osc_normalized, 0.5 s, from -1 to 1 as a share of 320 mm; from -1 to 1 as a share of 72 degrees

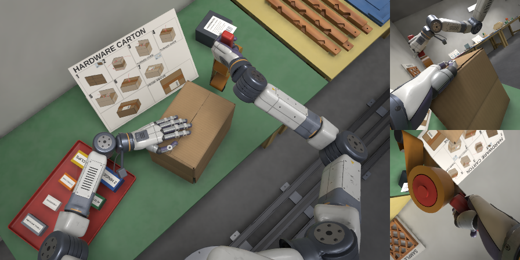R 716 -320 1157, 76 -65 -6, 60 74 -30, 0, tips 26 75 93, 22 77 124, 7 32 70, -9 30 67, -16 21 72. L 536 -31 942, -14 -58 -80, 0 81 -58, 30, tips 49 -95 72, 26 -135 106, 3 -144 112, -17 -138 104, -39 -120 89. Base. Camera 142 43 2030, 35 -14 -93, -39 -92 0

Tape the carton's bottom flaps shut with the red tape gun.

[-0.088, 0.125, -0.005, -0.011, 0.022, -0.004, 1.00, 0.000, 0.000, 0.000, 0.000, 0.000, 0.000, 0.000, 0.000, 0.000, 0.000, 0.000, 0.000, 0.000, 0.000, 0.000, 0.000, 0.000, 0.000, 0.000, 0.000, 0.000, 0.46, 0.000, 0.000, 0.000, 0.000, 0.000, 0.000, 0.000, 0.000, 0.000, 0.000, 0.000, 0.000, 0.000, 0.000, 0.000, 0.000, 0.000, 0.000]
